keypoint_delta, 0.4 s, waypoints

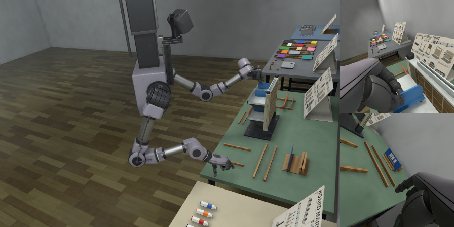R 191 1010 1107, 26 96 -11, 96 -24 13, 64, tips 15 -7 125, 25 100 126, 5 44 74, -11 41 66, -27 38 59. L 565 785 1724, 37 92 -14, -54 9 -84, 0, tips 15 -41 124, 21 -54 125, 5 -52 125, -12 -43 56, -28 -40 51. Base. Camera 1095, -5 49 87, 99 10 0

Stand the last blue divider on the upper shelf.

R500501500502500500501499500t500500500i500500500m500500500r500500499l500500500 L501510500500500501500500501t504472485i499516492m500515491r500500500l500501500 B500500500
